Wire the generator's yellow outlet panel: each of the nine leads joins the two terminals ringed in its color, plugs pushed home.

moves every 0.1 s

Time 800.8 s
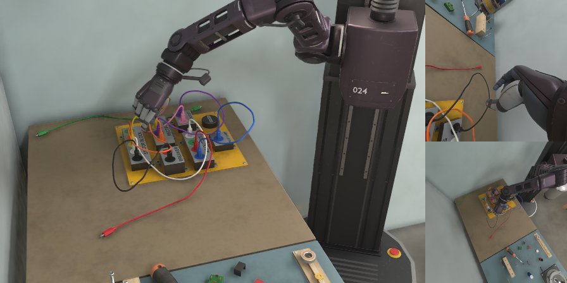C533 R458661518462592512464497407013t513521605i513558605m505536562r492534555l482533550e539589525

R491506475501481509500
R491506476501481509500
R490506476501481509500e485512499
R490506477500481509500
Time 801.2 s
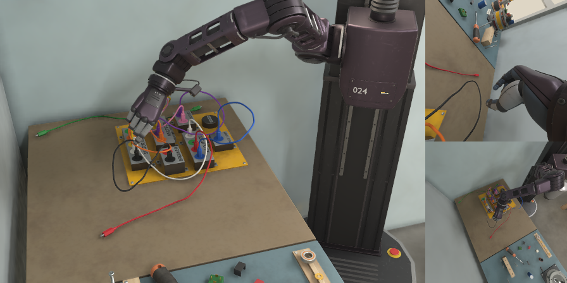C533 R454663508449586502490496401013t513521605i513558605m505536562r492534555l482533550e534594523

R490506477499481509500
R490506477498481509500
R490506476498480509500
R489507476498480509500e482525497
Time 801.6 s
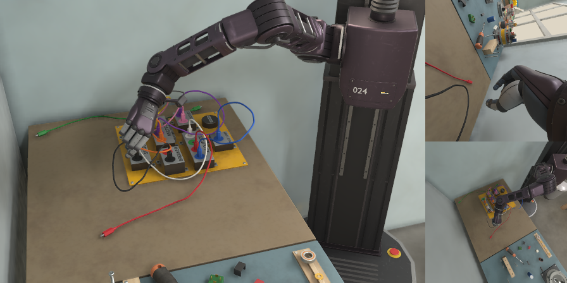C533 R449665498441579486516495401013t513521605i513558605m505536562r492534555l482533550e528600523

R489510477497481508500e481529497
R489519477496481508500
R489528476496481508500
R488538477496481508500
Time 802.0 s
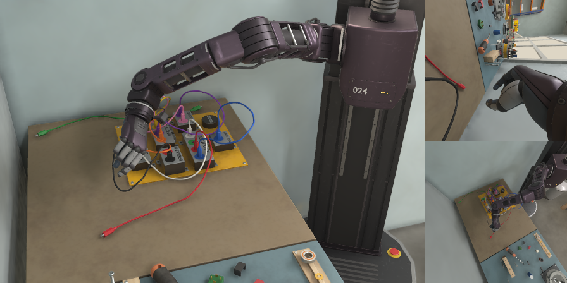C533 R445671489439573470538495408013t513521605i513558605m505536562r492534555l482533550e519612523

R488543476495481508500
R489544478495482508500
R490540481495485507500
R494529486496489504500
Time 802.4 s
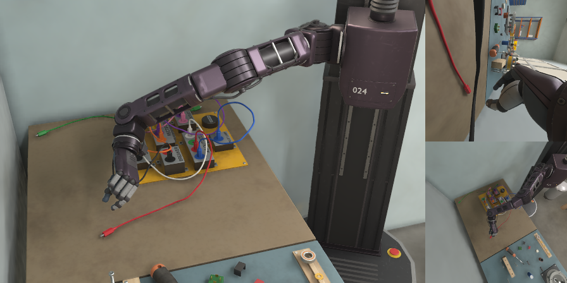C533 R439689478442564450562495422013t513521605i513558605m505536562r492534555l482533550e509633528

R497517492497493502500e489535515
R500507497
hold
hold
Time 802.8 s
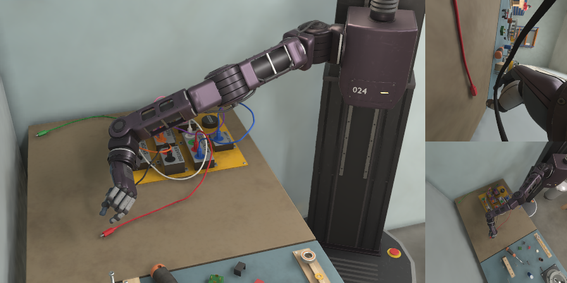C533 R438693476444562445567494426013t513521605i513558605m505536562r492534555l482533550e506642531

hold
hold
hold
R501498501
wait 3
R501504501
R501510501
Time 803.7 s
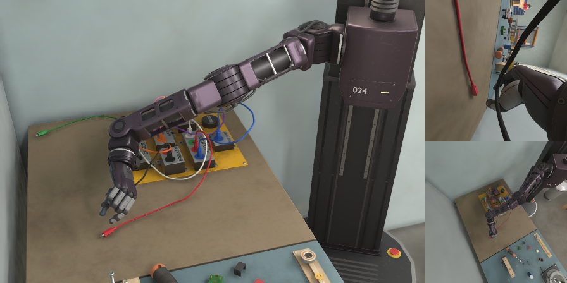C533 R438694476444562445567494426013t513521605i513558605m505536562r492534555l482533550e506642531

R501518502e499520506
R501522502500500501500e499525507
R502521501e498524508
R502516501e497519508
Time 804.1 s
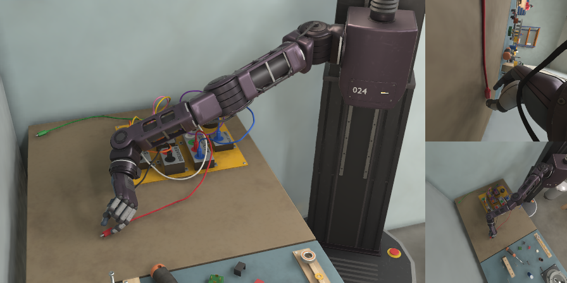C533 R438702476443561445567495426013t513521605i513558605m505536562r492534555l482533550e505650534

R502510501e497513507
R501506501e498510506
hold
hold
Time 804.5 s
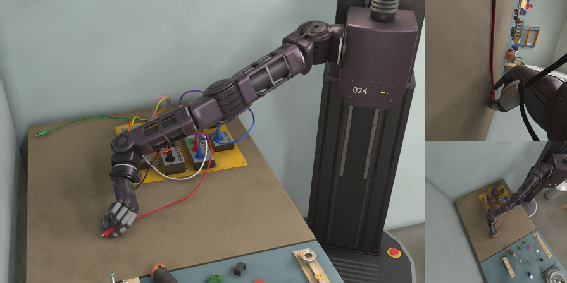C533 R438704476443561445567495426012t511522604i513558605m505536562r492534555l482533550e505654535

Rt502499500
Rt503499500
hold
Rt502504500i500496500
R501499501
R501498501t502504500i500495500
Rt502505500i500495500
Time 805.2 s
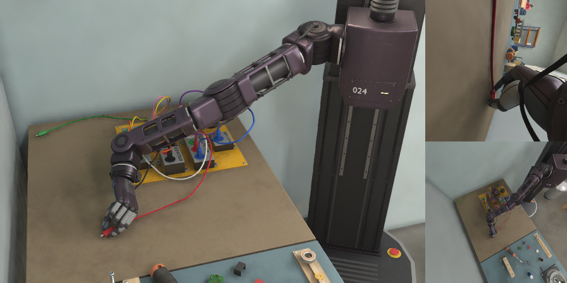C533 R438704476443561445567495426007t511525604i513554605m505536562r492534555l482533550e505654535

Ri500495500
R502499500t501504500i500495500
Rt501505500i501495500
Rt501508497i501492497m500500499r500500499
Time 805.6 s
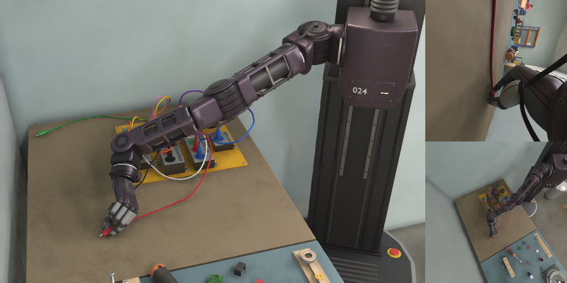C533 R438704476443561445567495426003t512527605i513550606m505536562r492534555l482533550e505653535

Rt502514495i502487494m500500497r500500497l500500498
Rt503516494i503485493
Rt502513496i502489496m500500497
Rm500500497r500500498l501500498
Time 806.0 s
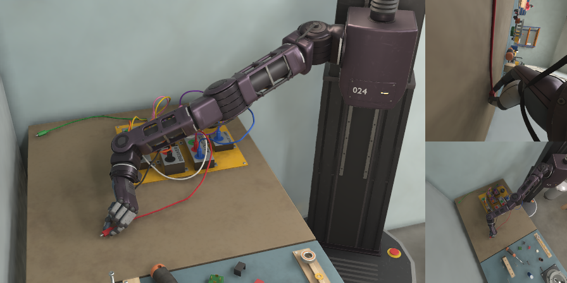C533 R438704476443561445567495426002t511528604i514549605m505536559r492534553l482533548e505653535

Rt503514495i502487495r500500498
Rm500500497r500500498l501500498
Rt503515495i502485495r500500498l500500498
R501499501t504519493i503481492m500500498r500500498
R501495501t504521492i503480491m500500498r500500498l500500498
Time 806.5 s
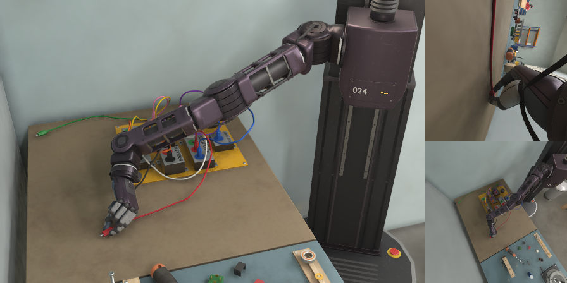C533 R438704476443561445567495426001t512529604i513549605m505537556r492534550l482533545e505653535

R501492501t504522491i504479490r500501498
R502489500i504479490m500501498l500501499
R502489501t503522491i504478490l500501499
R502492500t502515494i502485494r500501499
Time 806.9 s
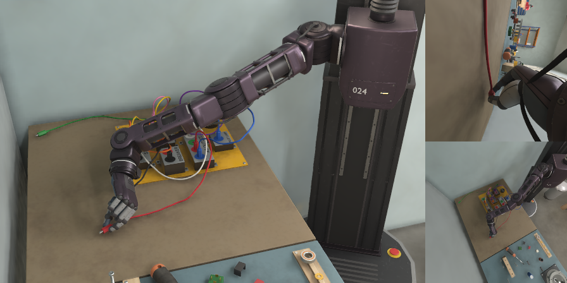C533 R438701476443561445567495426001t512529604i514548605m505537553r492535548l482534544e506651533

Rt502511496i502489496l500501499
hold
Rr499501499
hold
